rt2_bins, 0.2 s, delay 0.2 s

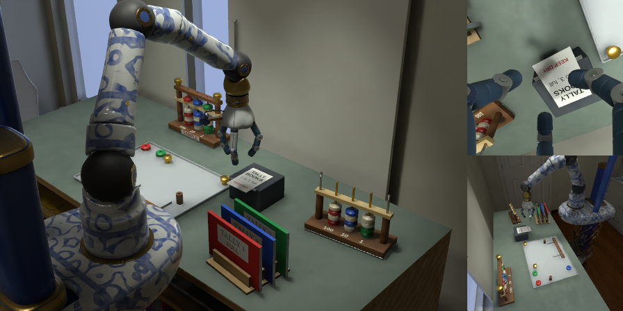R 519 75 187, 0 0 -100, 85 53 0, 55, tips 0 -35 147, 30 18 147, -31 18 146. Base. Camera -578 -988 1029, 62 61 -49, 70 -72 -1

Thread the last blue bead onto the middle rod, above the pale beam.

0 110 170 119 128 128 147 158 128 128 128 128 128 128 128 128 128 128 128 128
